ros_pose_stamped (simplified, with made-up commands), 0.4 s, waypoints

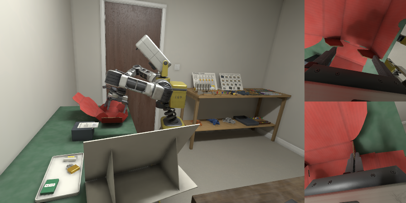R 500 -197 68, 49 8 -87, 17 -98 0, 2. L 368 7 102, 24 4 -97, -95 -19 -25, 110. Base. Camera 157 1174 517, -4 -96 -28, -100 3 6
right_pose: {position: {x: 0.5003, y: -0.1966, z: 0.0675}, orientation: {x: -0.963, y: -0.084, z: -0.256, w: 0.020}}
right_gripper: {position: 0.0022}
left_pose: {position: {x: 0.3680, y: 0.0070, z: 0.1018}, orientation: {x: -0.766, y: 0.631, z: -0.080, w: 0.094}}
left_gripper: {position: 0.1100}
base: {forward: 0.0000, left: 0.0000, turn_left: 0.000}

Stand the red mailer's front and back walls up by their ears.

right_pose: {position: {x: 0.4868, y: -0.1999, z: 0.0646}, orientation: {x: -0.931, y: -0.085, z: -0.355, w: 0.031}}
right_gripper: {position: 0.0002}
left_pose: {position: {x: 0.4039, y: 0.0140, z: 0.0860}, orientation: {x: -0.767, y: 0.632, z: -0.068, w: 0.086}}
base: {forward: 0.0001, left: 0.0000, turn_left: 0.000}
